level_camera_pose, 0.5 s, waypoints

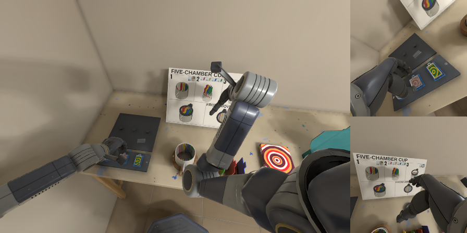R 167 419 404, -31 93 20, 59 2 81, 96, tips 15 -12 123, 21 106 124, 4 106 125, -13 107 122, -28 104 102. L -247 658 309, 0 100 0, -18 0 -98, 38, tips 15 -20 125, 24 -73 125, 6 -74 126, -10 -40 66, -21 -39 59. Base. Camera 1516, 0 78 63, 100 0 0
R542605351469593520559502581096t500500500i500500500m500500500r500500500l500500500 L438664327500600500482500402038t500500500i500500500m500500500r500500500l500500500 B500500500

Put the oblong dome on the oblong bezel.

R542605351468593520559503581096 L455666349500600500501500400038m500501500
